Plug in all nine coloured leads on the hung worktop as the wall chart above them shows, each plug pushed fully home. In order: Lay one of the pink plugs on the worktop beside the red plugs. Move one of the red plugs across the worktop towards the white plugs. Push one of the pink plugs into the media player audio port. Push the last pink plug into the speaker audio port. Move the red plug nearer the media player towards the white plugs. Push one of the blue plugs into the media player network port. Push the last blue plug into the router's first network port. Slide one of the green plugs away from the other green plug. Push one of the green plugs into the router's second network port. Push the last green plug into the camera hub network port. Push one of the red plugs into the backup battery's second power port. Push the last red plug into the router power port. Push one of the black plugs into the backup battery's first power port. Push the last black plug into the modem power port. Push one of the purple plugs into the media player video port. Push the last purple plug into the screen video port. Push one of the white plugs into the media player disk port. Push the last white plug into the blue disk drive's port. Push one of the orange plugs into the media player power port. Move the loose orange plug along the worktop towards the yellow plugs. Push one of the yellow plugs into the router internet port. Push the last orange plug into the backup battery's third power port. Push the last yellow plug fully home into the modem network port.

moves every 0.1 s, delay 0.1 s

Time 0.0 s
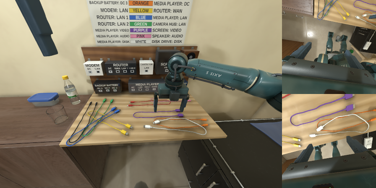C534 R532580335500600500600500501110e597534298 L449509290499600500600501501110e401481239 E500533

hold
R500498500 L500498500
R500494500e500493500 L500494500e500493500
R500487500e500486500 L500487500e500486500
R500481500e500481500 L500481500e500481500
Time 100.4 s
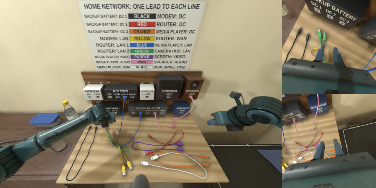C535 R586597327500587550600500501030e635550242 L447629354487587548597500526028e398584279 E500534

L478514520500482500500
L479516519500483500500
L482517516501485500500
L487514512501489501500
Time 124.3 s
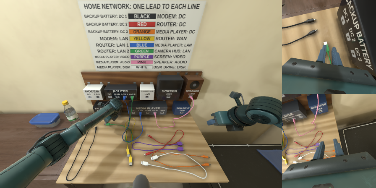C535 R586597327500587550600500501030e635550242 L441640367456587523548501588023e423588291 E500534

hold
hold
hold
hold
hold
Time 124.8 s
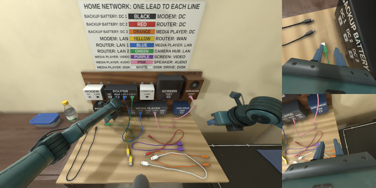C535 R586597327500587550600500501030e635550242 L441640368456587524548500587036e424588292 E500534

L500503498500497500497
L499506495500493500497
L500510494500491500500
L499513494500491500500
L500514496500494500500
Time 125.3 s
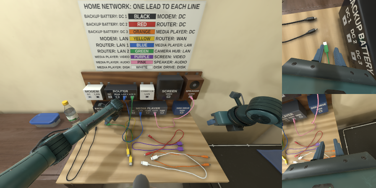C535 R586597327500587550600500501030e635550242 L441642367455587521541500591033e426589292 E500534

L500512498
L500510499
L500507500
hold
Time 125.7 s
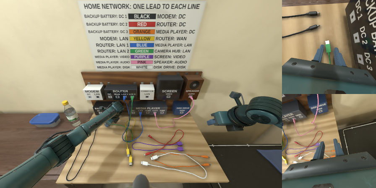C535 R586597327500587550600500501030e635550242 L441647365454587519536500593033e428590291 E500534

hold
hold
L500503500500500500467
hold
hold
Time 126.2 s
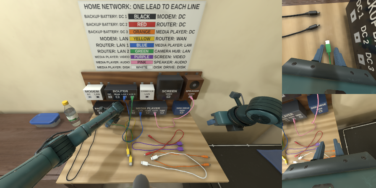C535 R586597327500587550600500501030e635550243 L441648365453586518536500593032e428590292 E500534

hold
hold
hold
hold
